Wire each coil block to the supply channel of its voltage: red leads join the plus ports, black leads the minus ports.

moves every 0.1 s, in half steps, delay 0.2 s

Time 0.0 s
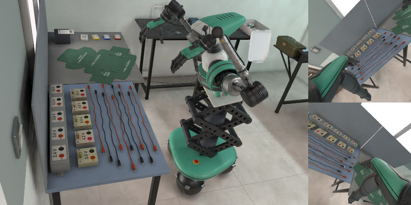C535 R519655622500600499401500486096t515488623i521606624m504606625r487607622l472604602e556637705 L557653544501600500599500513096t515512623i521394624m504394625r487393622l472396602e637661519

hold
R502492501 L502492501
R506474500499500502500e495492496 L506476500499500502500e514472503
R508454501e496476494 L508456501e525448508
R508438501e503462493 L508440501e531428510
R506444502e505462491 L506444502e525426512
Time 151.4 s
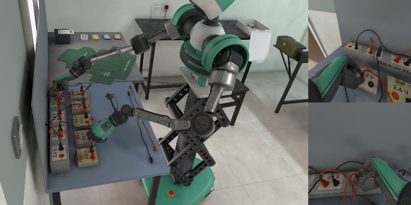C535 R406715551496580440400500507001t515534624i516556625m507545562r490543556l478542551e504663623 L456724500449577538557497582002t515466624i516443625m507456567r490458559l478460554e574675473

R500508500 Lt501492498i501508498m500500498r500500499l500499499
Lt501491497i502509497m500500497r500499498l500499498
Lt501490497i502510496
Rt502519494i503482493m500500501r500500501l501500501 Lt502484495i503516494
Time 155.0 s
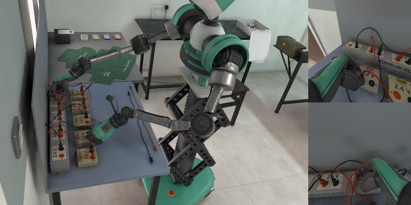C535 R406715551496580440400501507006t515531624i515562626m507543574r490541563l479539559e504663622 L456725500449577538557497582011t515471624i515435625m506457574r490460566l478461557e575676473

Rr500500502 L500488500r500500499l500500502
R500498500 Ll501500501
Rr500500501
hold
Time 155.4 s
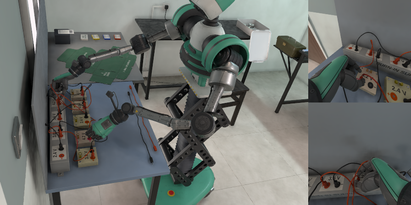C535 R405713551496580440400501508005t515532624i515562626m507543574r490540565l479539559e503663622 L456721500449577538557497582010t515471624i515436625m506457574r490460567l478461559e574674472

Rt500503500i500497500 L502500501
R502498501t501504499i501496499
Rt501511497i502489497m500500498r500500498l500501499
R501500502t502518494i503483494m500500497r500500497l501500497
Rt502517493i503484493m500500497
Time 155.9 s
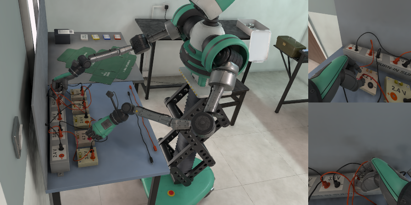C535 R406713551496580440400501507001t515535624i516558625m507543574r490540566l479539559e503663623 L456721500449577538557497582010t515471624i515436625m506457574r490460567l479461559e574674472

R502504501t501513495i502488495m500500497r500500497l501500497e496496505
R504508501m500500497r500500497
R503514503t500510497i500491497m500500497l500500498
R503520503t501512496i502489496m500500497r500500497l500500498
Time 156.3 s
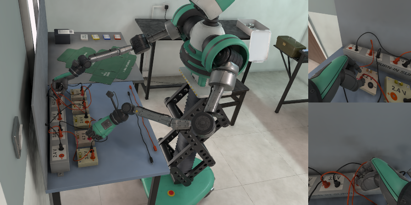C535 R406713551496580440400501507000t516540623i517554624m507544570r490540562l479539556e503662624 L456721500449577538557497582010t515471624i515436625m506457574r490460567l479461559e574674472

R504522501t501514495i502487495m500500497l500500498
Rt501516494i502485494m500500497r500501497l500501498
Rm500500497l500501498
hold
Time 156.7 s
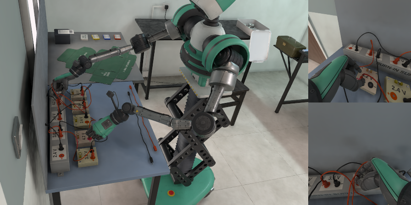C535 R406713551495579439400500507000t516540623i517554624m507544566r490540559l479539553e503662623 L457721500449577538557498582010t515471624i515436625m506457574r490460567l479461559e574674472

Ri503484493m500501498r499501499l500501499
hold
R504522501
R506526502r500501499l500501499
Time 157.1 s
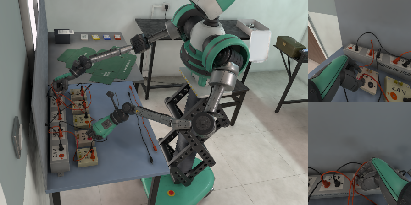C535 R406713551495579439400500507000t516540623i516554624m507545563r490542557l478541551e503663624 L457721500449577538557498582010t515471624i515436625m506457574r490460567l479461559e574674472

R506534502
R505542504
R503548503
R505546506
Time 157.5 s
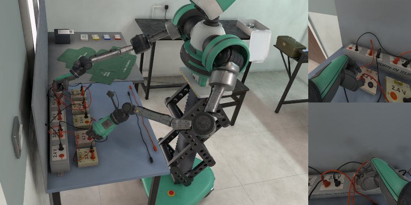C535 R406715550495579439400499507000t517540623i517554624m507545563r490542556l478542551e503663623 L457721500449577538557498582010t515471624i515436625m506457574r490460567l479461559e574674472

R507546506
R507538506
R507522506
R505506504t498514495i502489496r500501501l500500501
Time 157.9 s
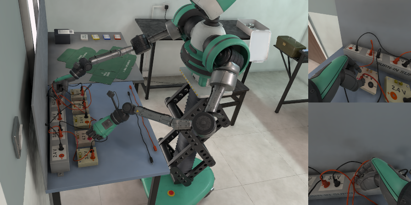C535 R406715550494579438400498507000t519539623i517552623m507545563r490542556l478542551e503663622 L457721500449577538557498582010t515471624i515436625m506457574r490460567l479461559e574674472

R503490503t497504498i500498499m500498503r500499504l501499504
R503482503t497493500i499508501m500500506r500498508l501498506
Rt497489501i497511501m500499507r500499506l501498506
Rt498488502i498511502r500500503l500499502
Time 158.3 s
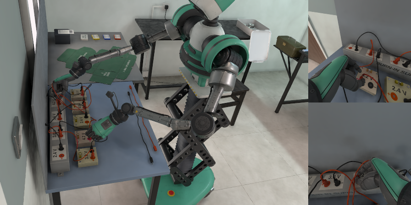C535 R406714550496580440400501507000t517539623i517555624m507543566r490541560l479541554e503663624 L456721500449577538557497582010t515471624i515436625m506457574r490460567l479461559e574675472

Rt499494501i499506501m500500502r500500502l500500502
Rm499500502r500499503l500500502
Rm499500502r500500502
Ri500499500m500500502r500500501
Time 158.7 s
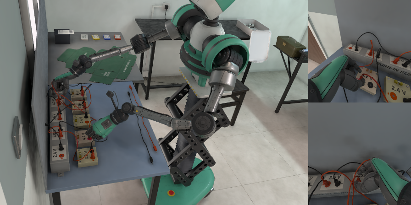C535 R406713551496580440400501508010t515529624i515565625m507544571r490541565l478540558e503663624 L456721500449577538557497582010t515471624i515436625m506457574r490460567l479461559e574674472

R500492506m500500502l500499501 L505484497
R501478517m500500502 L513456491
R509468526508498500500 L523434486495504496500
R523468529520496502500 L531432488482508489500
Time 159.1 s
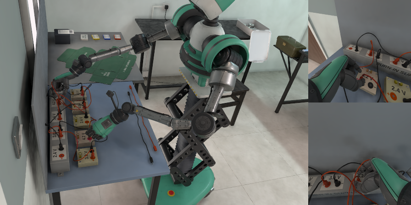C535 R406711552496580440400501507010t515529624i515564625m506543574r490541566l478539560e503663626 L457718499449577538557497582010t515471624i515436625m506457574r490460567l479461559e575673470

R537472529530494503500 L536442490474512482500
R549482531536494504500 L540460493469514477500
R563488533538492505500e505496554 L546476492469514477500e499466475
R576496539539492503500e510496559 L557488491467514476500
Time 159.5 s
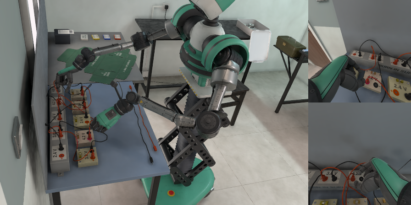C535 R413705559496589456400498504010t515529624i515564625m506543574r490541566l478539560e504663635 L464706496460587528562504578010t515471624i515436625m506457574r490460567l479461559e576667464

R585496545537492502500e514496560 L563494489467514476500
R591498547537494502500e517498557 L565496490467514476500
R592500549539494503500e514496552 L568500488469514477500
R590502549539492503500e514494546 L568500488469514477500
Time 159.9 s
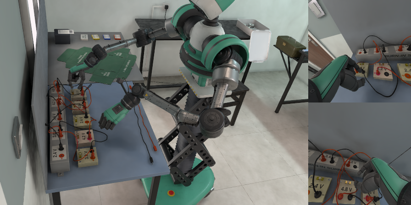C535 R429705568495598480400494499010t515529624i515564625m506543574r490541566l478539560e507662647 L477705493476597510571510570010t515471624i515436625m506457574r490460567l479461559e579661459

R591502547539492501500e514492539 L568500488469514477500
R591500547539492501500e513492535 L566498488467514478500
R593502547539494503500e512494531 L568502488467514478500
R592506549539494503500 L568504488467512476500
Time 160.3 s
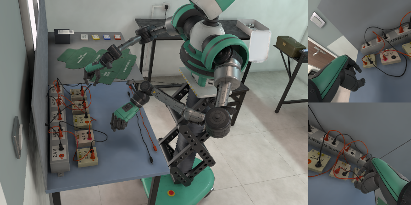C535 R447705579493600506401493492010t515529624i515564625m506543574r490541566l478539560e510661656 L492705490491599489579513560010t515471624i515436625m506457574r490460567l479461559e583657456

R592512549539494501500 L567510490469512477500
R592520549539492501500 L567520490469514477500
R593528547539492501500 L570528489467514476500
R593536547541494503500 L570536489467514476500
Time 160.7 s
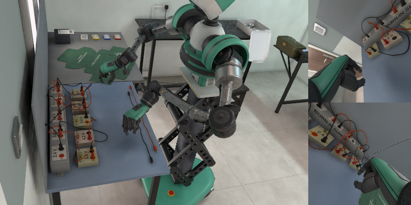C535 R466707589489594531401493486010t515529624i515564625m506543574r490541566l478539560e513661662 L506707487504595468586513549010t515471624i515436625m506457574r490460567l479461559e586655454

R589546546541494503500e513516499 L565546490467512476500
R582556542539494503500e512520495 L561554490469512479500
R571560537539494503500e510526486 L552562492469514479500
R558562529539494503500e513536477 L543564494469514479500
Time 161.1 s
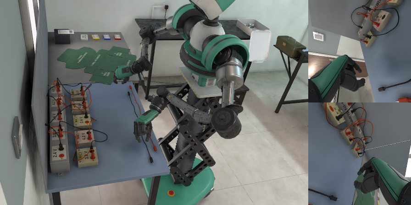C535 R483715600485582555402495480010t515529624i515564625m506543574r490541566l478539560e516664663 L520715484514583446592509538010t515471624i515436625m506457574r490460567l479461559e589657455

R543554518535494502500e543560479 L532556497471512479500
R528546512530496503500e573574486 L521544498474510482500
R520540510525498501500e570564487 L513538499479508486500
R511538505518498501500e544540485 L506538502486506490500
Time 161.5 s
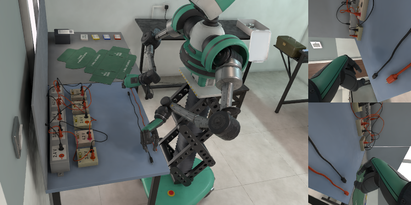C535 R492725605481567572403499476010t515529624i515564625m506543574r490541566l478539560e524675659 L527726482519568429596502528010t515471624i515436625m506457574r490460567l479461559e588662458

R504530501512498501500 L502534501492504491500
R500516500 L500518500
L500506500
R500500500
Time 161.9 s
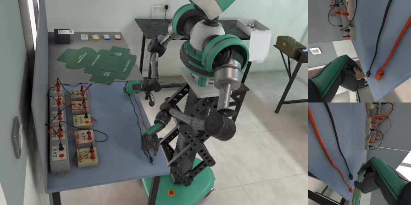C535 R494731606480559578403501475010t515529624i515564625m506543574r490541566l478539560e530681656 L528732482521561424597499525010t515471624i515436625m506457574r490460567l479461559e586666461

hold
R500502500 L500500500
R500512500 L500510500
R499522502 L502520501
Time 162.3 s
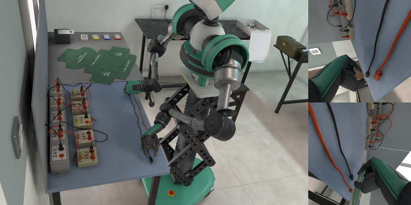C535 R494731606480559578403501475010t515529624i515564625m506543574r490541566l478539560e530681656 L528732482520561424597499525010t515471624i515436625m506457574r490460567l479461559e586666461

R499524502 L502524501
R500520500t500502500i500498500 L500520500t500499500i500502500
R500514500t500505500i500495500 L500512500t500496500i500505500
R500508500 L499506502
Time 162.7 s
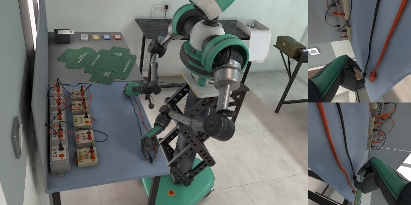C535 R494735606480559578403501475009t515529624i515564625m506543574r490541566l478539560e531681655 L528736482521561424597499525010t515471624i515436625m506457574r490460567l479461559e586668462

Rt500504500i500495500 L499504502t500497500i500505500
Rt500504500i501495500 Lt500497500i500505500
R500500500t500504500i501494500 Lt500497500i501505500
Rt501503499i501496499l501500499 Lt500496501i501506500
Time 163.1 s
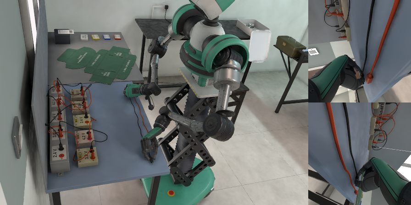C535 R494736606480559578403501475002t515534625i516559626m506543574r490541566l478539560e531682655 L528737482520561424597499525003t515467624i516441626m506457574r490460567l479461559e586668463

R500502500t501507497i501492496m500500497r500500498l501501498 Lt501498499i501505498r500500499
Rt501511496i502489495r500500497l501501497 Lt501493497i502509496m500500498r500500497l500500498
Rm500500497 Lt501489496i502512495m500500497
Rt501511497m500500497r500500497l501500497 Lt501490497i502510496m500500497r500500497l501500497
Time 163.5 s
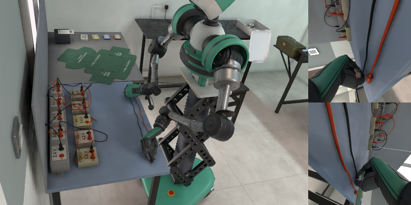C535 R493737606480559578403500475001t515535624i516557625m506544572r490541564l479539558e531682655 L528737482520561424597499525002t515467624i516444626m506456574r490460566l479461559e586668463

Rm500500497r500500497 Lt501490497i502511496m500500497r500500497
R500490500496500499500i502489496m500500497l500500498 L501488498502500501500t501493498i501508497m500500497r500500497l501499498
R498466499488502499500m500500497r500500497l500500498 L501466498510502501500t501492498i501509497m500500497r500500497l500500498
R492438500477506500500t501509497i501491497m500500497l500500498 L494438500522504502500t501493498i501508497m500500497r500500497l500500498
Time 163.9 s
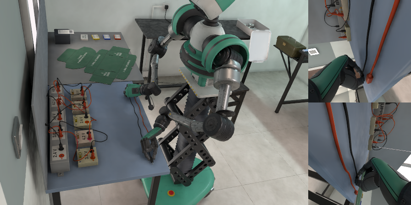C535 R494736606480560578403500475000t515535624i516557625m506544569r490540561l479540555e531682656 L528737482520562424597499525001t515466624i516444625m506456570r490460562l479460556e586668462

R482418497469508499500t501505498i501494498m500500497r500501497l500501498 L487418502530504503500t501496499i501504499m500500497l500500498e523434457
R468408489465508500500t501505499i501495499r500501499 L476406505534506504500t501495499i501505499m500500497r500499498l500499498
R453404482465508500500t501506498i501494498r499502499 L462402508536506504500t501493498i501506498m500499498
R441408475465510500500t501505499i501495499m500501499l500501500e473476509 L451404513536506504500i501508497m500499498l500499499
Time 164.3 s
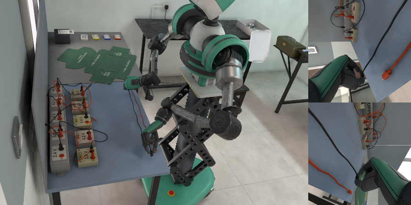C535 R490722604483574565402496479001t515535624i516558625m506544565r490541558l479540552e530677662 L526722483517575436598496521002t515467624i516443626m507456566r490460559l479460553e591656455

R432412470465510500500m500500501r500501500 L444410515534504504500t500496499i500504498r500499499
R423420465466510501500i500495499r500500501l500500501 L436420519534504504500m500500501r499498500
R415430463466508501500 L430430519534506504500l500500501
R410446460465508500500m500500501 L425446522536506504500t501496499m500501502r500500501
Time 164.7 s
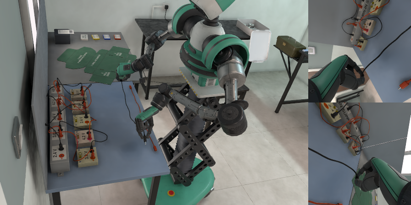C535 R477705598487588546401492488001t515535624i516558626m506544566r490542558l478541553e524673662 L514705487513589456598494517003t515467624i516443625m507455565r490459558l478459552e591647451

R404464458463508500500i501494498r500500501 L421464523538506505500t501495499i501505499
R403480455460510501500t500507498i501493497e478500469 L419478522539506503500
R403492455460510501500i501492497m500500499r500500499e480500467 L419488522538506505500t501494498i501506498e465506507
R403498455460510501500t501509497i502491497m500501498r500501498l500500499e481502463 L419496522538506505500t501493498i501508497m500500499r500499499l501500499
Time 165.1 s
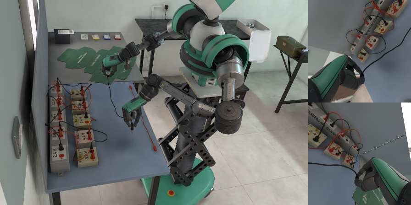C535 R458697588490597522401490496001t515534624i516557626m506544567r490542559l478541553e519673655 L498697492510597479599493511002t515466624i516443626m507456566r490459559l478459553e585647451

R403500455460510501500t501510497m500500497l500501498 L421500523538506505500t501492498i501509497m500499498r500499498
R404502456460510501500t502511496i502489496m500501498r500501498 L421502523538506505500t501491497i502509497l500499498
R404502456462508502500m500500498 L419502522538506505500t501490497i502510497m500499498r499499498
R402506457462510502500 L419508522538506505500m500500498
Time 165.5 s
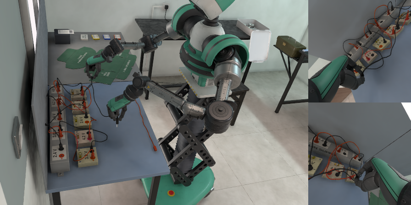C535 R438696578491599496401491506001t515535624i517557625m507545564r490543557l478542552e515673647 L482696498507600506600493505002t515466624i516444625m507455565r490458557l479459552e577650454

R402510457460510501500m500500499 L418514524538506505500i501511496
R406516456460510501500 L423526524538506505500
R414524461462510504500 L427536521538504505500
R426532466462510504500 L439550516538504505500
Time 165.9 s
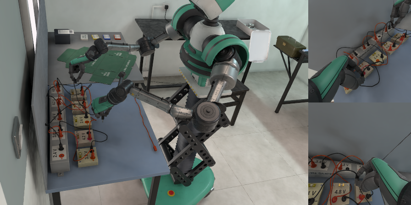C535 R419697568490595470401494515001t515535624i516557625m507545563r490543556l478542551e511672635 L465698504505595532600495499002t515466624i516444625m507455563r489457556l478458551e567655460

R441538475462510502500 L451562513538506505500
R457544482466510501500 L464572508532506505500
R474550488477508502500 L479580507524504503500
R487550494485504502500 L490578505514502502500
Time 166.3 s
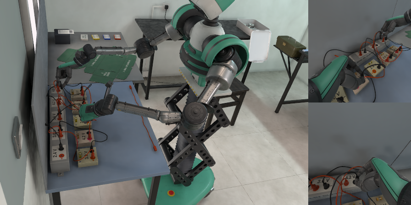C535 R406704562487584447402498522001t515535624i516557625m507545563r490543556l478542551e509671627 L454708507504584555600499494002t515466624i516444625m507455563r489457556l478458551e559663470

R495544496 L497568503
R500530500t501507498i501493497r500500499 L499548502
R502514501t500504499i500496498m500500501r500499500 L502524501
Rm500499502r500499501l501499501 Lt501493498i501506498
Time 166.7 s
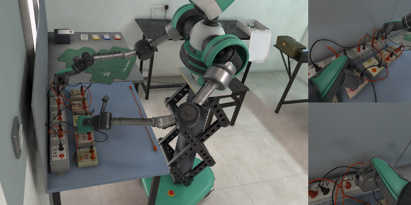C535 R404712561485580442403499524001t515535624i516557625m507545563r490543556l478542551e510671624 L452722508505580560600500493002t515466624i516444625m507455563r489457556l478458551e556668477

Rm500499503r500499502l501499502 Lt501496499i501503499m500500501
Ri501495499r500500502 Lm500500502r500501501l501501501
Li501505499r500501502l501501502
L500502500m500501502
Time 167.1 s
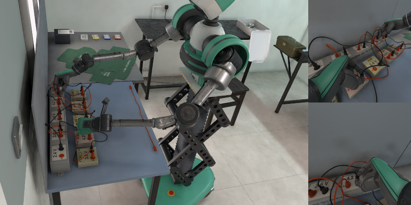C535 R404712561485580442403499524001t515535624i516558625m507544565r490542558l479541553e510672624 L452722508504580560600500493002t515466624i516443626m507455564r490457557l478458551e557668477

R500500500 L498506501
L490506507
L482502513
L482498513
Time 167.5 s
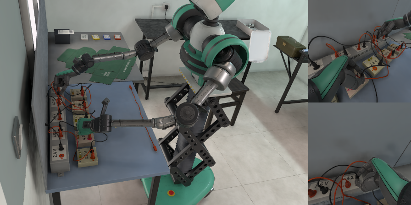C535 R404713561485580442403499524001t515534624i516558625m507544566r490542559l479541553e510672624 L452723509504580560600500493002t515466624i516443626m507456566r490458558l478459553e555668478

L487498509
L505498495
L520494487
L521494485
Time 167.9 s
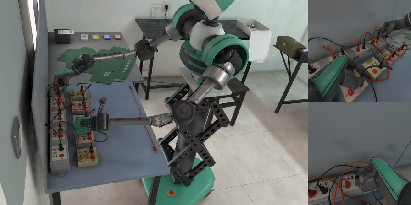C535 R404713561485580442403499524001t515534624i516558625m507544566r490542559l479541553e510672624 L449723510504580560600500493002t515466624i516443626m507456566r490458558l478459553e553668480

hold
Lt500495499i500507498m500500501r500500501l500501501
hold
hold
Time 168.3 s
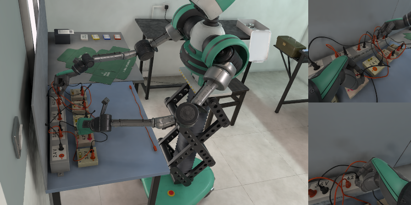C535 R404712561485580442403499524001t515534624i516558625m507544566r490542559l479541553e510672624 L452723508504580560600500493002t515466624i516443626m507456566r490458559l478459553e556668477

hold
R502500501498500499500 L501500498508500500500
R499504502494500498500 L499502496514500502500
R499506502 L499506498512500501500
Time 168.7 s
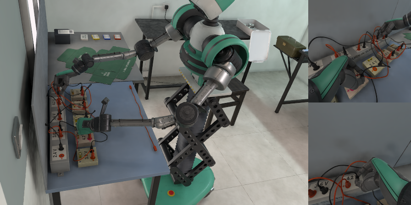C535 R404713561485580442403499524001t515534624i516558625m507544566r490542559l479541553e510672624 L452723508504579561600500493002t515467624i516444626m507456567r490458559l478460554e556668478

R499508502 L498506499
R500510500 L500510500
R502514501 L501514498
R502510501 L502512501
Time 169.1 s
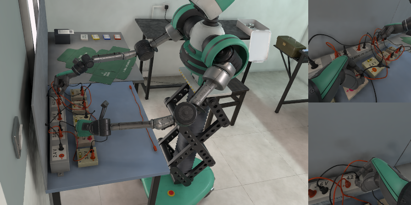C535 R404714561486579440403500524001t515534624i516558625m507544566r490542559l479541553e510672624 L451724508504576565600501493002t515467624i516444626m507456567r490458559l478460554e555669480

R502508501 Lt500493499i501507498
Rt500506499i500494498m500500501 Lt500494499i501506498
R500506500500500500500t501507499i501493498m500501500 Lt500493498i501507498
Rt500508498i501492498m500501499r500500499l500500499 Lt500491497i501509497m500500499r500500499l501499499
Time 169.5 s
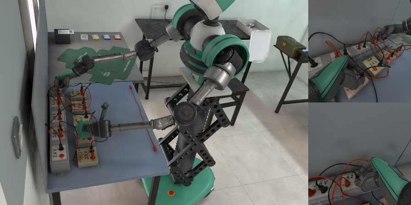C535 R404715561485578440403500524001t515535624i516558625m507544566r490542559l479541553e510672623 L452725508504576565600501493002t515467625i516444626m507456567r490458559l478460554e554670480

Rt501509497i502490497m500501498r500501498l500501498 Lt501490497i502510497m500499498
Rt501514495i502486495l500501499 Lt501487496i502513495r500499498
R500506500t502525490i504475489r499500500 L500504500t502477492i504523490r500500499
Rt504535482i507465480 Lt504466484i507533481r500500499
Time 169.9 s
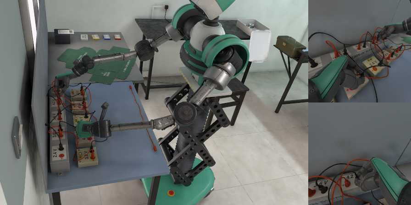C535 R404715561485578440403500524001t516535624i516557625m507545564r490543557l478542552e510672624 L452725508504576565600501493002t515467624i516445626m507455565r490458558l479459553e554670480

R500508500t504535482m500500499r500500499 L500508500t505463481i508536478m500500499r500500499l500500499
R500512500t504536482l500500499 L500510500r500499498
R499516502 L500516500m500500498l500499499
R499522502i507465480m500500499 L500522500l500499499
